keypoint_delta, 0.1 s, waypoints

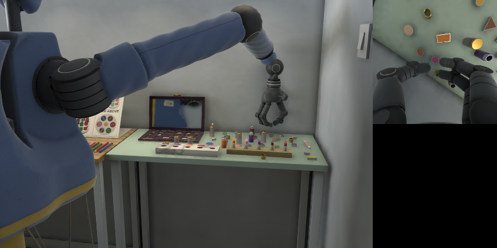R 387 403 1621, 0 100 1, -90 0 -43, 17, tips 0 -21 159, 15 19 160, -15 19 160. Base. Camera 459, 0 24 97, 100 1 0

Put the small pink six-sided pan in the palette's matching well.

R497522501505500502497500498t500500500i500500500m500500500 B500501500
